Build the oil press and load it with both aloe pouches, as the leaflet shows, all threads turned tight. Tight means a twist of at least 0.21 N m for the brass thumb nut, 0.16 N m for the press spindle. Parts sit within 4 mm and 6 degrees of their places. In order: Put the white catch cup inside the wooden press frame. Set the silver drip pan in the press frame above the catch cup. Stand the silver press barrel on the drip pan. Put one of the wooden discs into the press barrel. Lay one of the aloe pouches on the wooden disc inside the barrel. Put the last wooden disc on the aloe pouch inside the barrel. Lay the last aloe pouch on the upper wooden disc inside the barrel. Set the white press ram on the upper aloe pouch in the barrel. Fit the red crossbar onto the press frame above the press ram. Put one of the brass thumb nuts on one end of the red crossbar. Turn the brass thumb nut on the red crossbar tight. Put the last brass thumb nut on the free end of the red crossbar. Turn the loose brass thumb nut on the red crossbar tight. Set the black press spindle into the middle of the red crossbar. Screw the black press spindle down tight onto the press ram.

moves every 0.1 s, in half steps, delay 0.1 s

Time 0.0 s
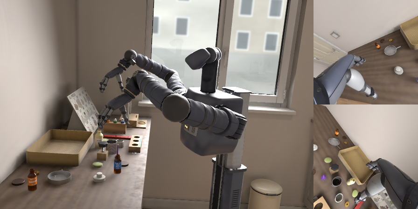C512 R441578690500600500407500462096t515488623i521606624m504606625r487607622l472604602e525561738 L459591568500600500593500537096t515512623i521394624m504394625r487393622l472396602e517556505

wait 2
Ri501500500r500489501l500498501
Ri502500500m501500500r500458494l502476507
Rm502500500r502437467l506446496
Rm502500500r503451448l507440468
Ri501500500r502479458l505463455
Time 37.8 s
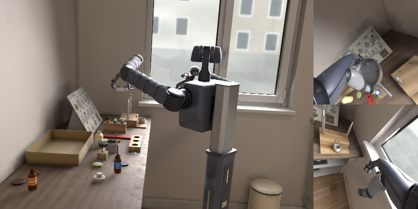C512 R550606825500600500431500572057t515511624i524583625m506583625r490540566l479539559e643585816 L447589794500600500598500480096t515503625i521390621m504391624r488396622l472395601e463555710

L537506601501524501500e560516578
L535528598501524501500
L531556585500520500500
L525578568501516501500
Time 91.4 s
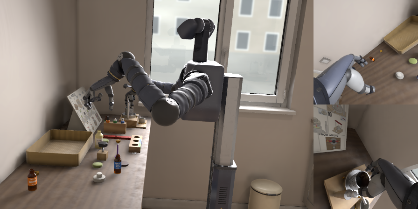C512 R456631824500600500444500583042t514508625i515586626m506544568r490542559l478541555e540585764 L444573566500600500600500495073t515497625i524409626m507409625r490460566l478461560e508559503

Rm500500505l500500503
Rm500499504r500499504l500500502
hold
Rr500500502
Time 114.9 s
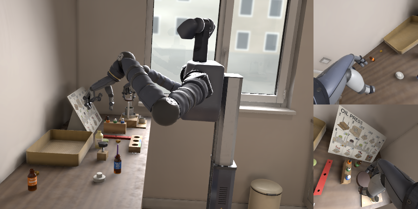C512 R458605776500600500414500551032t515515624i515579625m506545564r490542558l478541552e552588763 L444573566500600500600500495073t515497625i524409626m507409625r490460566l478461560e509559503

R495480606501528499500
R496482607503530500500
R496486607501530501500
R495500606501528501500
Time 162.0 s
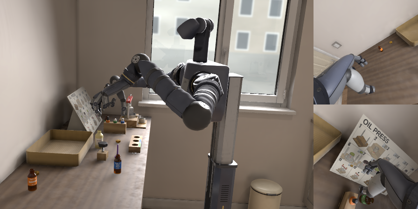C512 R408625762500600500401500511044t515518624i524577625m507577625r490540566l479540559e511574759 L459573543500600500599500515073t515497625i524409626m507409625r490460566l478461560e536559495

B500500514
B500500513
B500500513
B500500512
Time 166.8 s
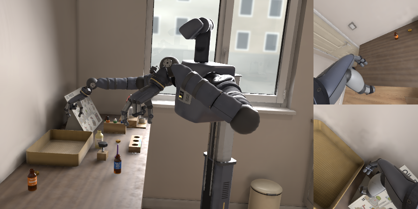C512 R380625717500600500401500485044t515518624i524577625m507576625r490540566l479540559e481574742 L486573519500600501592500540073t515497625i524409626m507409625r490460566l478461560e572559492

B500500505
B500500504
B500500503
B500500503
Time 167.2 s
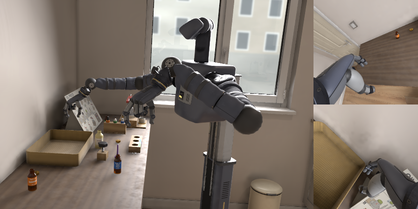C512 R379625715500600500401500484044t515518624i524577625m507576625r490540566l479540559e479574740 L487573518500600500591500541073t515497625i524409626m507409625r490460566l478461560e574559492

hold
B500500502
hold
hold
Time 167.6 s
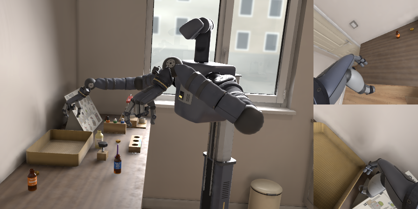C512 R378625714500600500401500483044t515518624i524577625m507576625r490540566l479540559e479574740 L488573518500600500591500542073t515497625i524409626m507409625r490460566l478461560e574559492

B500500503
B500500512
B500500526
R501500496 L503500497 B500500540
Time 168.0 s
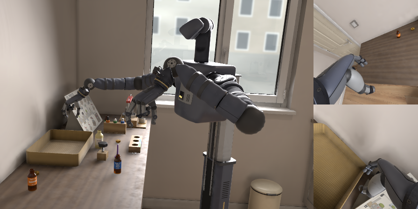C512 R376625709500600500402500481044t515518624i524577625m507576625r490540566l479540559e475574737 L491573516500600500590500544073t515497625i524409626m507409625r490460566l478461560e580559492

R501498493 B500500551
R500498494 B500500560
R500498497 L503500497 B500500567
B500500572
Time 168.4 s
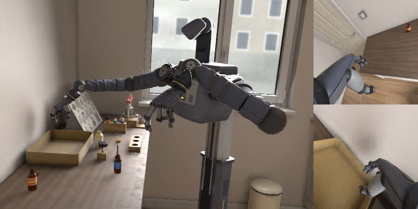C512 R366625677500600500406500465044t515518624i524577625m507576625r490540566l479540559e458574719 L511573505500600501582500558073t515497625i524409626m507409625r490460566l478461560e605559497

R501500499 B500500574
B500500574
B500500572
B500500567
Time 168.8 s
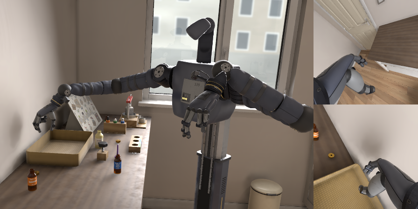C512 R361625631500600500416500445044t515518624i524577625m507576625r490540566l479540559e441574692 L541573496500600501567500575073t515497625i524409626m507409625r490460566l478461560e634559510

B500500559
B500500549
R499500504 B500500538
L497500503 B500500526
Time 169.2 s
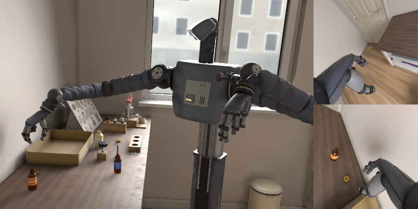C512 R365625596500600500427500432044t515518624i524577625m507576625r490540566l479540559e433574673 L565573494500600501553500585073t515497625i524409626m507409625r490460566l478461559e652559522

R499500504 B500500512
R497500506 L496500501
hold
hold
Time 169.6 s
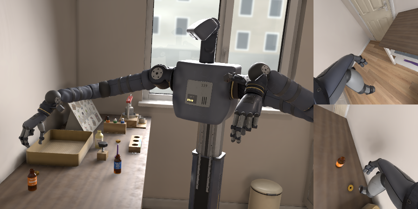C512 R366625590500600500429500429044t515518624i524577625m507576625r490540566l479540559e432574670 L569573495500600501550500587073t515497625i524409626m507409625r490460566l478461560e654559524

hold
hold
R501512501
R500530506
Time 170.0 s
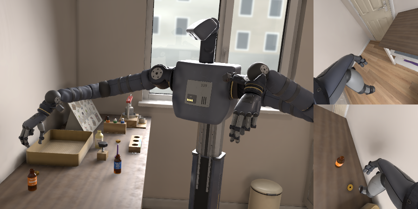C512 R366625590500600500429500429044t515518624i524577625m507576625r490540566l479540559e432574670 L569573495500600501550500587073t515497625i524409626m507409625r490460566l478461560e654559524

R499552510500502500500
R498568513
R500572511500502500500
R500568511
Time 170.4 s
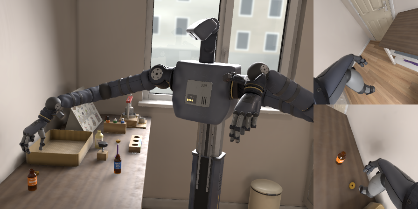C512 R365637593500600500428500430044t515518624i524577625m507576625r490540566l479540559e434579670 L569573495500600501550500587073t515497625i524409626m507409625r490460566l478461559e654559524

R500552508
R500532506
R500514503
hold
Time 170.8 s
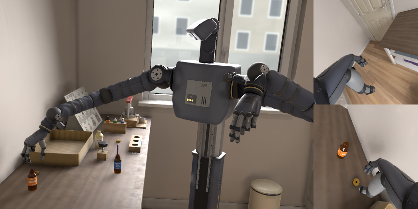C512 R365647594500600500428500430044t515518624i524577625m507576625r490540566l479540559e435582669 L569573495500600501550500587073t515497625i524409626m507409625r490460566l478461560e654559524

hold
hold
R500512500500502500500
R500526500
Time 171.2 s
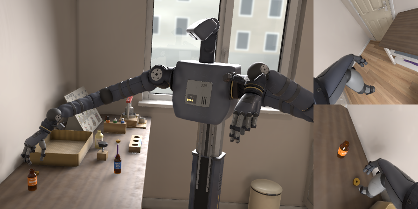C512 R365648594500600500428500431044t515518624i524577625m507576625r490540566l479540559e435583669 L569573495500600501550500587073t515497625i524409626m507409625r490460566l478461560e654559524

R501536499499502499500
R501540499
R500540500500502500500
R500538500t500504500i500496500m500496500
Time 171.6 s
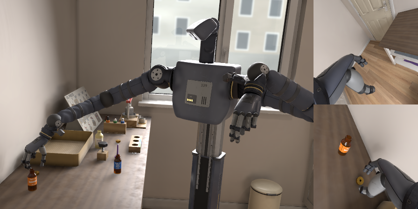C512 R365657594500600500427500432044t515518624i524577625m507576625r490540566l479540559e437587666 L569573495500600501550500587073t515497625i524409626m507409625r490460566l478461560e654559524

R500532500t500511500i500488500m500489500
R500526500m500489500
R500514500t500501500i500499500m500499500
Rt501504499i500499499m500499499r500500499l500500499
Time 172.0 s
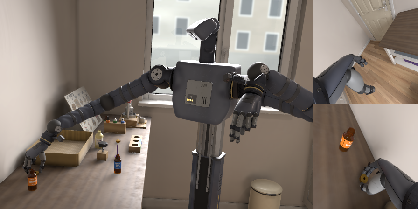C512 R365662594500600500427500432026t515526624i524567625m507567625r490540566l479540559e438590663 L569573495500600501550500587073t515497625i524409626m507409625r490460566l478461560e654559524

Rt501510498i499496499m499496499r500500497l500500497
Rt502517496i499492498m499492498
Rt501514496r500500497l501500497
Rt501514496i499492498m500492497r500500497
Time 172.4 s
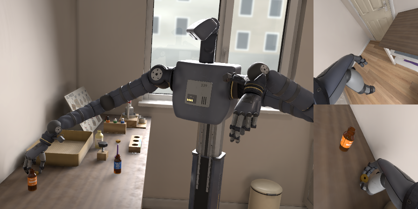C512 R366662594500600500427500432022t515529624i524566625m506566625r490540563l479540556e438590664 L569573495500600501550500587073t515497625i524409626m507409625r490460566l478461560e654559524

Rr500500497l501501498
Rr500500497l500500498
Rr500500497l500500498
hold
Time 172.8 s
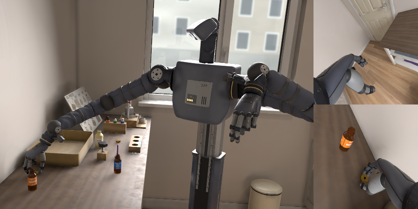C512 R365662594500600500427500432022t515529624i524566625m506566625r490540559l479540554e438590664 L569573495500600501550500587073t515497625i524409626m507409625r490460566l478461559e654559524

R500488500r500501498l500501498
R500470500
R507448499500490500500
R521430496500476500500r500501499l500501499
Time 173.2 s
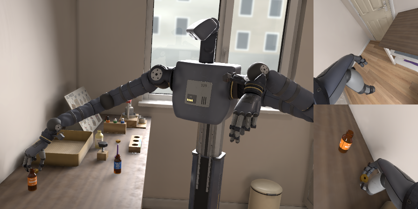C512 R366656594500600500429500430022t515529624i524566625m506566625r490540557l479541552e437587666 L569573495500600501550500587073t515497625i524409626m507409625r490460566l478461560e654559524

R537426492500458500500
R551436489500440500500
R559446486500430500500t500514496r499501499
R562448486499426499500
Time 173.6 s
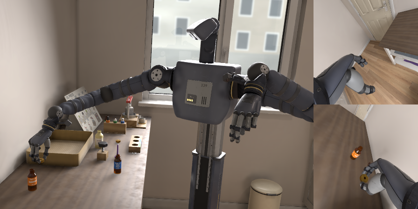C512 R376642592499600500462500407022t515529624i524566625m506566625r490541557l478542551e435579673 L569573495500600501550500587073t515497625i524409626m507409625r490460566l478461560e654559524

R562448486500426497500
R564448485500426497500
R564448485499426499500
R562450486499426499500
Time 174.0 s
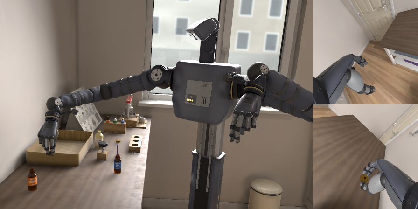C512 R390631589500600500517500401022t514529624i524566625m506566625r490542556l478542551e434577671 L569573495500600501550500587073t515497625i524409626m507409625r490460566l478461560e654559524

R562448486500426500500
R564448485501426499500
R564450485500426497500
R562450483500426497500
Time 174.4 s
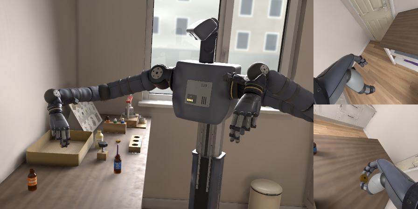C512 R403620586500600500566500425022t514529624i524566625m506566625r490542556l478542551e432578663 L569573495500600500550500587073t515497625i524409626m507409625r490460566l478461560e654559524

R561448485500426500500
R562448486500426500500e489492446
R564448485501426499500e486478449
R564448485501426499500e485468450
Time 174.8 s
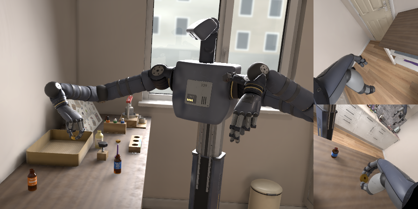C512 R417609583500600500596500471022t514529624i524566625m506566625r490542556l478542551e429576653 L569573495500600500550500587073t515497625i524409626m507409625r490460566l478461560e654559524

R559452486501430499500e486464455
R552456488501438499500e488458459
R541466490500452500500e489456472
R528476495499468499500e490458482
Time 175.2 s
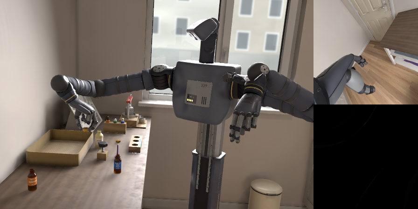C512 R428599580499600500599501517022t514529624i524566625m506566625r490542556l478542551e427567645 L569573495500600501550500587073t515497625i524409626m507409625r490460566l478461560e654559524

R516486499500482497500e494474489
hold
hold
R499500499500500500500
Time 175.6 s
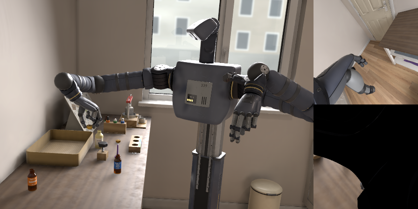C512 R430598580500600500597500525022t514529624i524566625m506566625r490542556l478542551e426564643 L569573495500600501550500587073t515497625i524409626m507409625r490460566l478461560e654559524

hold
B500500504
B500500514
B500500529
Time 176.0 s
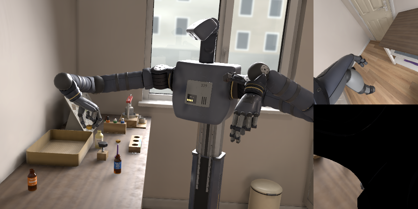C512 R431598578500600500596500527022t514529624i524566625m506566625r490542556l478542551e426564641 L571573495500600501549500587073t515497625i524409626m507409625r490460566l478461560e656559525

R503500497 L504500499 B500500544
B500500555
R506498497 B500500564
R504498499 L504500501 B500500569
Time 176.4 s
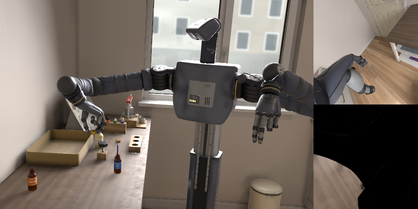C512 R441598557500600501591500542022t514529624i524566625m506566625r490542556l478542551e426564619 L593573497500600501534499594073t515497625i524409626m507409625r490460566l478461560e672559541

B500500572
B500500570
B500500566
B500500558
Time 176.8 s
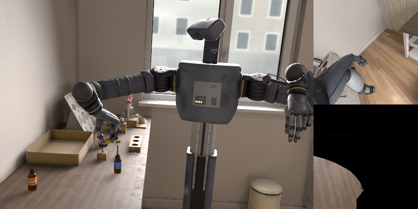C512 R460598533500600501580500560022t514529624i524566625m506566625r490542556l478542551e433564589 L621573507500600500514500599073t515497625i524409626m507409625r490460566l478461560e689559566

B500500547
L497500500 B500500534
R496500501 B500500520
R494500503 B498500507
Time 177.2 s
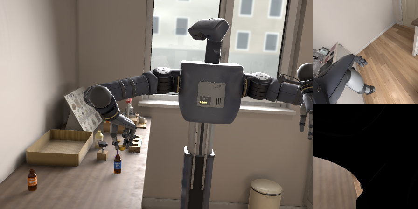C512 R472598522500600501573500569022t514529624i524566625m506566625r490542556l478542551e438564575 L635573514499600500502500600073t515497625i524409626m507409625r490460566l478461560e696559580

L496498499 B491500500
L496498501 B481500498
B469500499
B458500499
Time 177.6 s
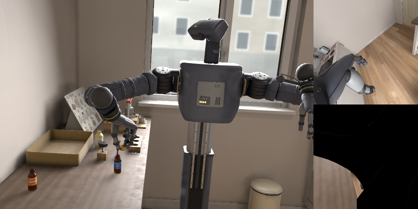C512 R472598528500600501573499569022t514529624i524566625m506566625r490542556l478542551e438564583 L634573520500600501502499600073t515497625i524409626m507409625r490460566l478461560e695559587

B450500499
B443500499
B438500500
B435500500
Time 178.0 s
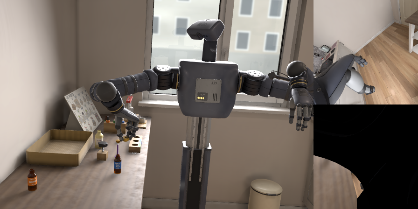C512 R472598554500600501573500568022t514529624i524566625m506566625r490542556l478542551e439564608 L635573545500600501503499600073t515497625i524409626m507409625r490460566l478461560e696559612

B435500499
B437500499
B440500499
B446500499
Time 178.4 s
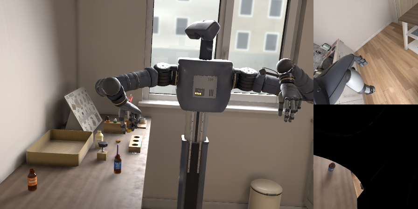C512 R473597583500600500573500568022t514529624i524566625m506566625r490542556l478542551e439564636 L636573574500600500503500600073t515497625i524409626m507409625r490460566l478461559e697559639

B454500500
B463500500
B473500500
B485500500
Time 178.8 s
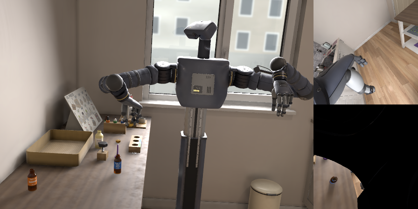C512 R473597600500600500573500568022t514529624i524566625m506566625r490542556l478542551e440564653 L636572591500600500503500600073t515497625i524409626m507409625r490460566l478461560e697559656

B495500499
B500500495
B501500488
B500500481
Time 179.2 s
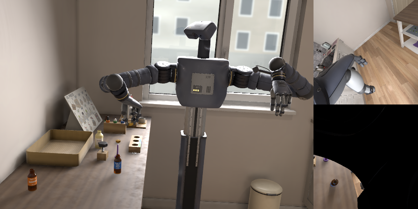C512 R472598601500600501574500567022t514529624i524566625m506566625r490542556l478542551e439564656 L634573590500600501504499600073t515497625i524409626m507409625r490460566l478461560e696559655

Rt502514496r500502500 B500500474
R496498507 B500500467
L497498500 B500500461
B500500455
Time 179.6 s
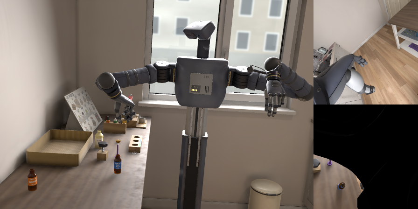C512 R461598612500600500580500560022t515529624i524566625m506566625r490543556l478542551e434564669 L622573585500600500514500599073t515497625i524409626m507409625r490460566l478461560e690559643

B500500449
B500500444
B500500439
R499498504 B500500435
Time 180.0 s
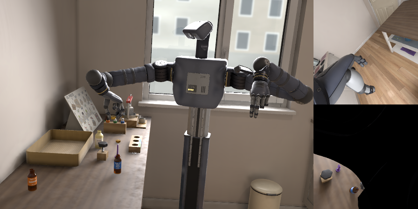C512 R446598631500600501589500545022t515529624i524566625m506566625r490543556l478542551e429564692 L600573577500600501530500595073t515497625i524409626m507409625r490460566l478461560e677559623

L499500501 B500500430
B500500427
B500500424
B500500421
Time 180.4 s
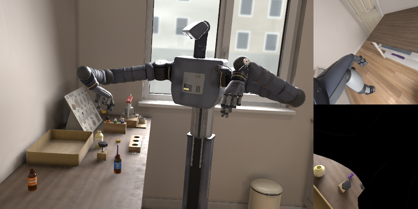C512 R431598660500600500597500524022t515529624i524566625m506566625r490543556l478542551e428564723 L569573573500600501551499586073t515497625i524409626m507409625r490460566l478461560e655559601

B500500419
B500500417
B500500416
L500500500 B500500416
